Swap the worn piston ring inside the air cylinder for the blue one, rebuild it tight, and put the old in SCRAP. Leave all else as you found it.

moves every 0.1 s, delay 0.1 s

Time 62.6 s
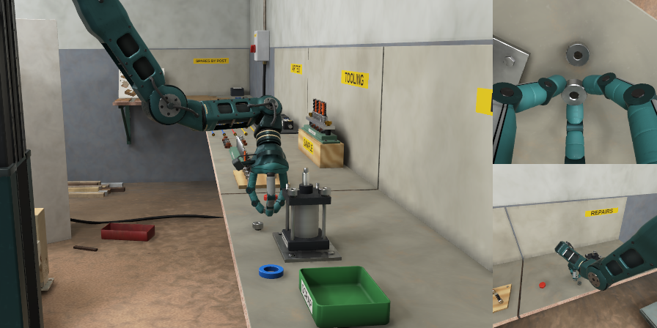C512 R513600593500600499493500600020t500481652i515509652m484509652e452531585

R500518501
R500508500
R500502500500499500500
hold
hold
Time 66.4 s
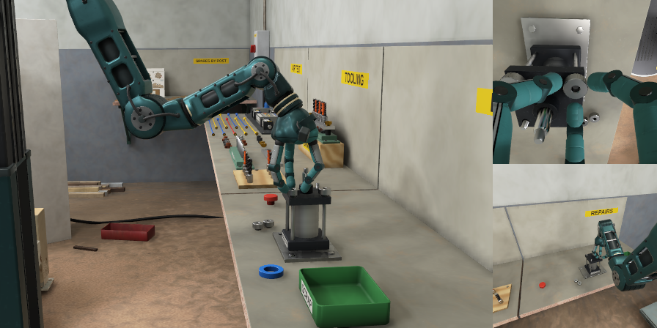C512 R523572547500600500407500538031t500476653i521512653m479512653e445536562

hold
R500500500
R498500501
R491500504
R486500507
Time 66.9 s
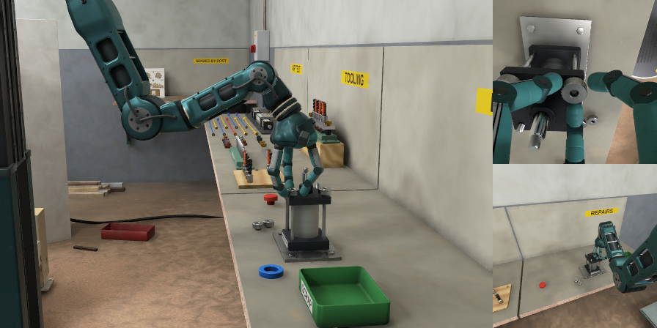C512 R522572548500600500407500538032t500475653i521512653m479512653e444537563

R490500513
R498501518t500506498
R506502515t500509497
R513501506t500509497
R516499495t500503499
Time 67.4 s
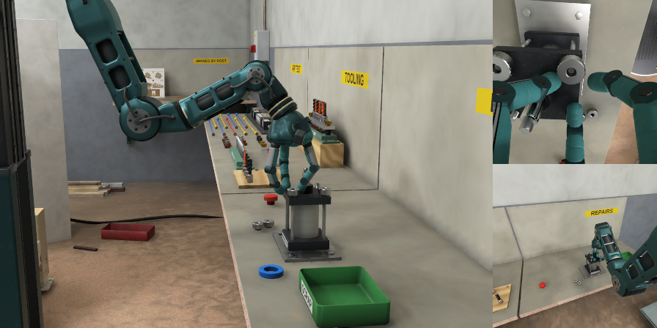C512 R523573553500600500407500538030t500478652i521512653m479512653e444536565

R514500487t500499501
R510499483
R509499482i494496498
R509500482t500499500i491495497
R507500482i492495497
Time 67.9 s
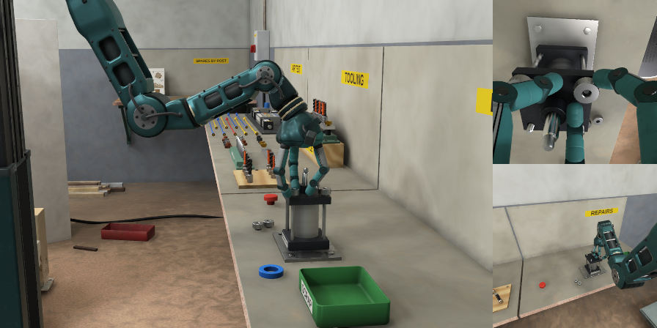C512 R527572545500600500408500538032t500477653i522513653m479512653e449534562

R496500489i496498499
R483500496i501500500
R475500496m502499499
R472501493m506497498
R477500499m510494497
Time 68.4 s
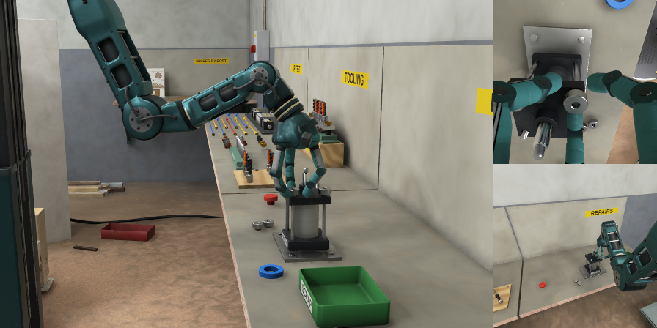C512 R521572543500600500407500538036t500476652i520512652m473516654e443537561

R486500508m510494496
R498501516m503498499
R506501521m499500500
R509500525m498501501
R509501529m498501501
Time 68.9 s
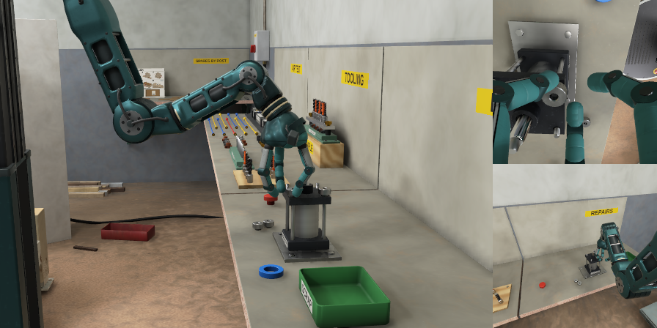C512 R520572548501600499408501539036t500468655i520512652m481511652e441538564

R510502522t500510497
R513500509t500510497
R515499494t500503499
R514499485
R510499482t500498501
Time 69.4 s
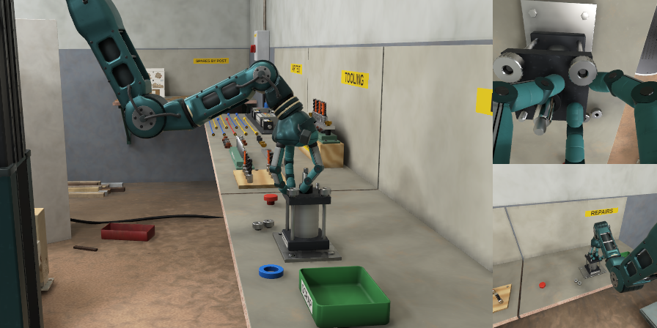C512 R524573552499600500408499538033t500478652i525514653m480512652e447535564

R510499481t500498501
R510501481i492496498
R507500482i492496498
R495499489i496498499
R483499496i499500500
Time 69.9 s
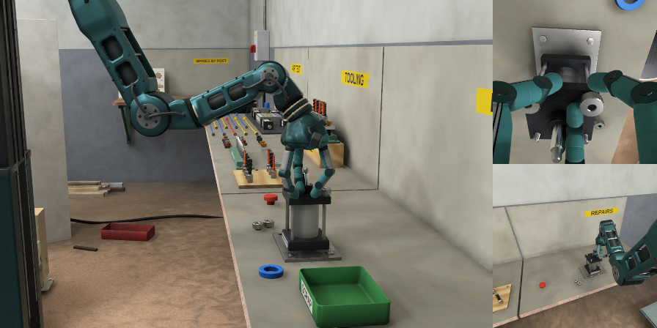C512 R528572543500600500407500538031t500476653i519511652m478513653e449534561

R475500496i501501500
R473501494m506496498
R477500499m510494497
R485500508m510494497
R498501516m503498499
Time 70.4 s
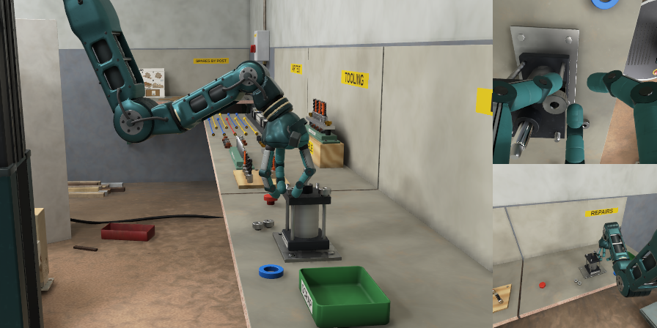C512 R517572544501600500408501538030t500476653i520512652m480511652e440538562

R507501520m499500500
R510500525
R509501530
R510502522t500510497
R513500509t500510497
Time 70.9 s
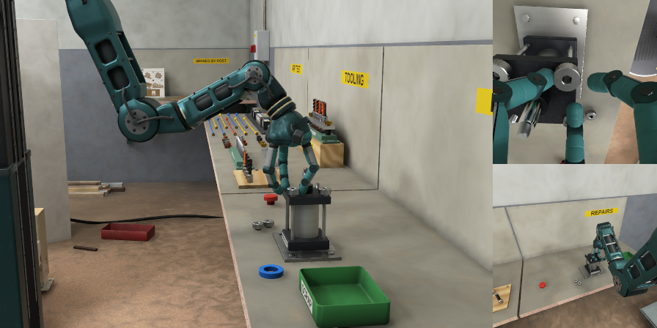C512 R522573553500600500408500538032t500475653i520512652m480512652e443537565

R515499494t500503499
R514499486
R510499488t500498501
R509499493t500498500
R507501498t500498500i492495498
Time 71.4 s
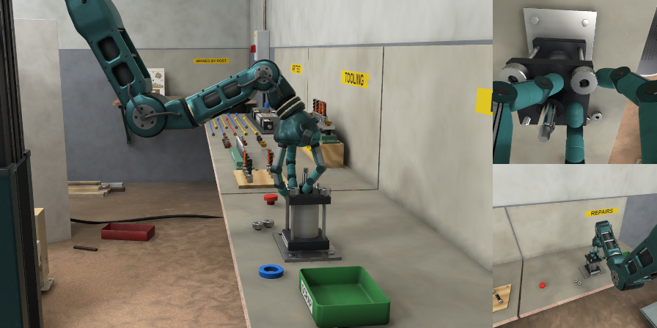C512 R525572550499600500408499538036t500477652i528516654m480512652e447535563

Rt500499500i490494497
Ri487493497
Ri486492496
R504500497i484491495
R504500492i484491494
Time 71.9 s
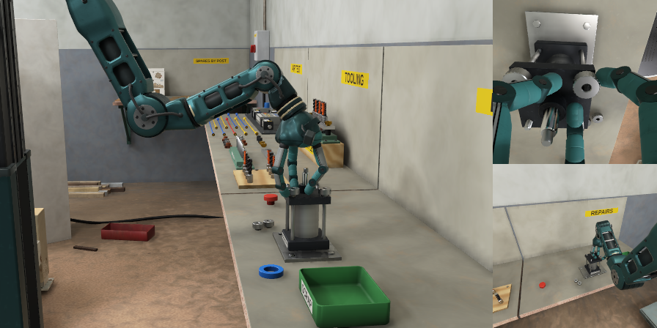C512 R526573549499600500408500538036t500476652i527516654m480512652e448535563

R507499487i483490494
R509499483
R503499486i488493495
R489500493i498499499
R479500496i507504503
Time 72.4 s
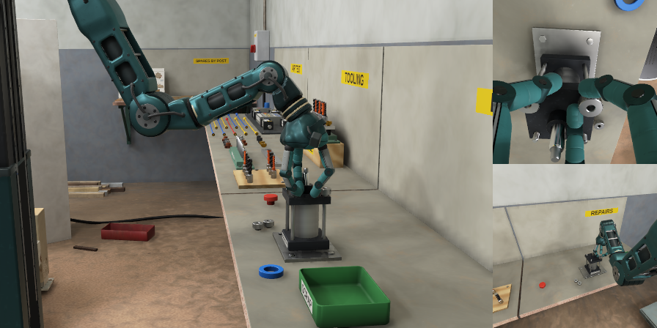C512 R527572543501600500407501538026t500476652i511506648m476514653e448535561

R473501493i509505504
R474501496i508505503m508495498
R481500503m510494497
R493500513
R504501519m501500500
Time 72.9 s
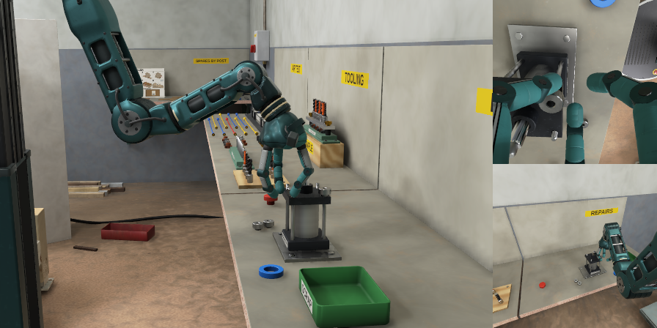C512 R517572545501600500408501538030t500476652i520512652m481511652e440538562

R509501522
R509501529m498501501
R509501527t500508498
R511501515t500511497
R515499499
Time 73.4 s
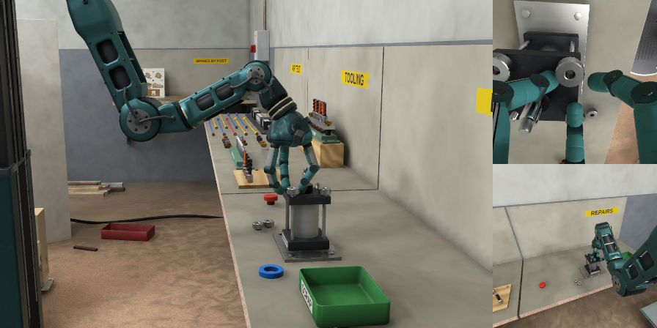C512 R523573554500600499408500538031t500477652i521512652m480512653e444537565

R515499487t500501500
R512499483t500498501
R509499481t500497501
R509500482i492496498
R510500481i492495497
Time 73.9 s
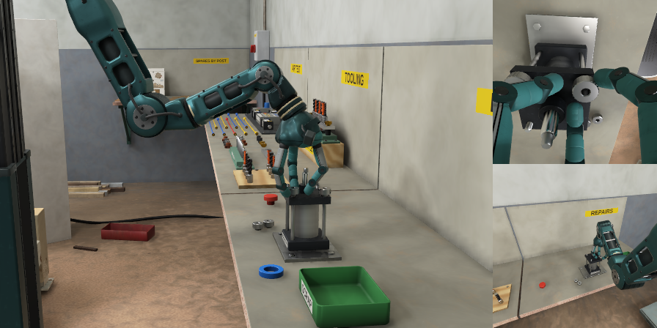C512 R527572546500600500408500538033t500477652i524514653m480512653e448535562

R501500486i493496498
R487500494i499499500
R478500496i501501501
R472501494
R475500496m509495497
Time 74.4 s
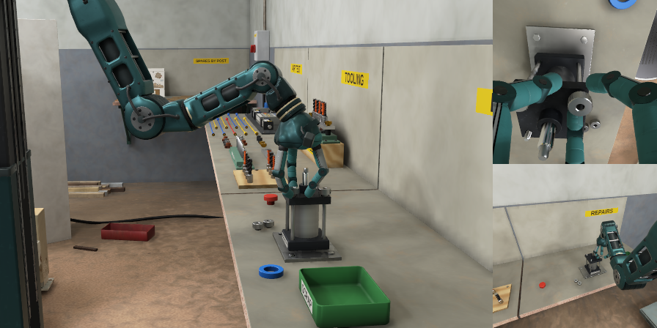C512 R522572543500600500408500538036t500476652i520511652m472516655e444537561

R482500504m511494496
R492501513m505497498
R503501519m501500500
R509500522m498501501
R510500529
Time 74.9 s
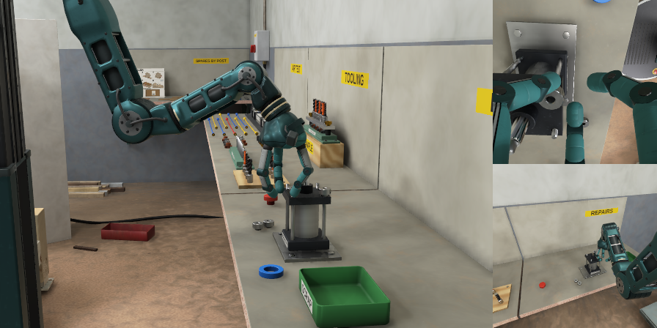C512 R519572547501600499408501539035t500469654i520512653m481511652e441538563

R509502526t500508498
R511501515t500511497
R515499500
R515499487t500501500
R512499483
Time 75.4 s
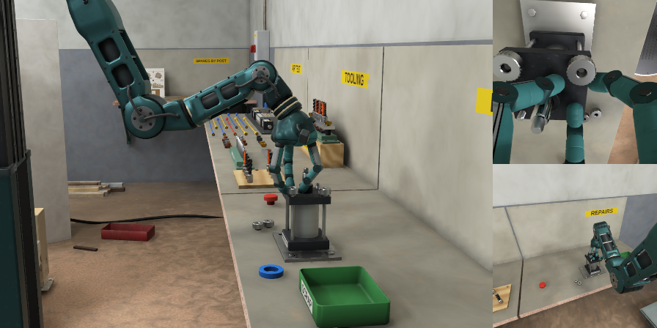C512 R524573553499600500408499538031t500479652i523513653m479512652e447535564

R510499480t500497501
R509500481i493496497
R509500481i492495497
R501500486
R488499494i499499500
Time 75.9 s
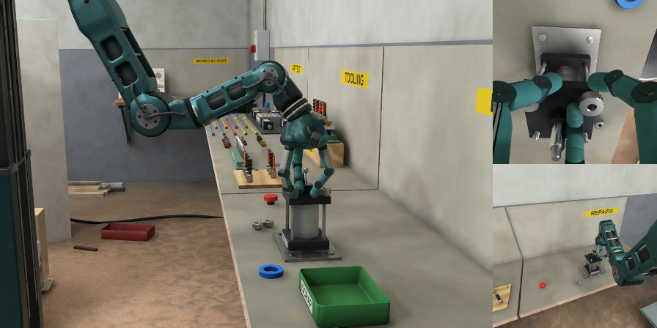C512 R528573543500600500407500538031t500476653i520511652m478513653e449534561

R483499503i501501501
R484499512m504498499
R492498512m507496498
R498499506m504498499
Rm501499500
